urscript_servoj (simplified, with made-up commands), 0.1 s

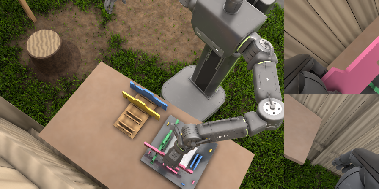R joints -61 69 89 126 87 -81 16, 354 -445 289, 0 0 -100, 100 0 0, 81, tips 13 -10 103, 18 89 104, 3 90 105, -11 90 102, -24 88 86. L joints 108 47 -117 83 77 -52 55, 643 289 192, -3 -5 -100, -98 -18 4, 4, tips 13 -29 105, 17 -46 106, 3 -46 105, -10 -43 102, -23 -43 91. Torso joints 712. Base. Camera 826 333 1249, -25 -30 -92, -77 63 0
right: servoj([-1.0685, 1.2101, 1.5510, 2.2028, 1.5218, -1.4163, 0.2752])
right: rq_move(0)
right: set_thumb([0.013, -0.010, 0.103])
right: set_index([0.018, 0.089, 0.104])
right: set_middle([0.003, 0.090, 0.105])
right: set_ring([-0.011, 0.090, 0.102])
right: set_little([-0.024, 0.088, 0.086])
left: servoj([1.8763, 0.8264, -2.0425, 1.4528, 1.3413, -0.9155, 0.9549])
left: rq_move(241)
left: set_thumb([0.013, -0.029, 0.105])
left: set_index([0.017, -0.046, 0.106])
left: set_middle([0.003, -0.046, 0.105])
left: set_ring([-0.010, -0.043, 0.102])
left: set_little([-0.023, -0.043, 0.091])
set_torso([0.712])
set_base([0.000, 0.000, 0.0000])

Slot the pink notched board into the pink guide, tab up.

right: servoj([-1.0693, 1.2099, 1.5493, 2.2027, 1.5201, -1.4144, 0.2749])
left: servoj([1.8356, 0.8955, -2.0571, 1.4339, 1.3496, -0.8518, 0.8675])
left: rq_move(255)
left: set_thumb([0.013, -0.044, 0.100])
left: set_index([0.017, -0.037, 0.103])
left: set_middle([0.003, -0.043, 0.103])
left: set_ring([-0.010, -0.041, 0.101])
left: set_little([-0.023, -0.042, 0.091])
